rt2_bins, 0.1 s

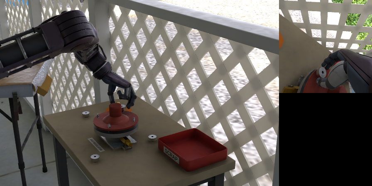R 562 -230 91, -11 -14 -98, 76 -65 1, 29, tips 13 18 104, 20 60 105, 5 60 105, -8 33 55, -18 33 50. Base. Camera -300 -1114 613, 68 64 -36, 67 -74 -3

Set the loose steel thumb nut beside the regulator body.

0 128 128 127 128 128 128 193 128 128 128 128 128 128 128 128 128 128 128 128 128 128 128 128 128 128
